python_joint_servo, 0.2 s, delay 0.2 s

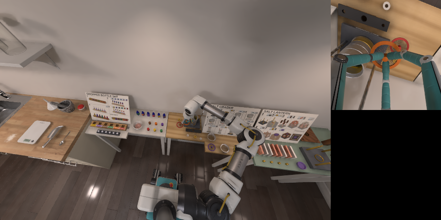R joints 102 36 -99 93 -92 82 157, 584 -101 995, 20 -3 -98, 17 99 1, 8, tips 0 -11 198, 8 4 198, -9 5 198. Torso joints 363. Base. Camera 75 5 1878, 56 9 -82, 16 -99 0
arm.servo_j([1.787, 0.633, -1.723, 1.631, -1.610, 1.434, 2.741])
arm.gripper.move(0.008)
arm.move_thumb(0.000, -0.011, 0.198)
arm.move_index(0.008, 0.004, 0.198)
arm.move_middle(-0.009, 0.005, 0.198)
torso.move(0.363)
base.move(0.000, 0.000, 0.000)

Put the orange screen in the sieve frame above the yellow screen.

arm.servo_j([1.837, 0.684, -1.731, 1.523, -1.550, 1.524, 2.841])
arm.gripper.move(0.000)
arm.move_thumb(0.000, -0.003, 0.195)
arm.move_index(-0.002, -0.002, 0.194)
arm.move_middle(0.001, -0.002, 0.194)
